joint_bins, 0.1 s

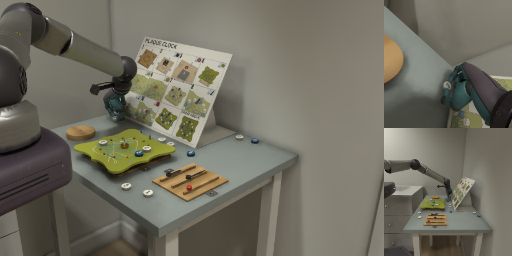R joints -47 82 -52 59 -74 -52 73, 663 348 6, 20 -5 -98, 25 97 0, 9, tips 18 29 106, 18 63 108, 7 43 70, -10 40 62, -21 39 56. Torso joints 712. Base. Camera -263 -646 507, 75 55 -37, 59 -81 2

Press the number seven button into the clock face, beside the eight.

125 123 125 137 129 122 122 0 128 128 128 128 128 128 128 128 127 128 128 127 128 128 127 128 128 128 128
